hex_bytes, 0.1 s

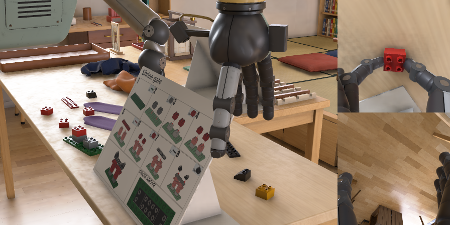R 88 222 602, 1 100 0, 42 -1 91, 126, tips 0 -75 145, 23 74 147, 0 74 147, -23 74 147. L -47 533 1311, 0 100 -1, 99 0 -11, 25, tips 0 23 144, 23 -85 141, 0 -20 145, -23 -86 141. Base. Camera 1336, 0 32 95, 100 1 0

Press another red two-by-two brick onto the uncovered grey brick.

8008008008008008000008008008008008008008008008008008008007FD7E97CC800800800E9F80080080080080F80780080080080081A80E800800800
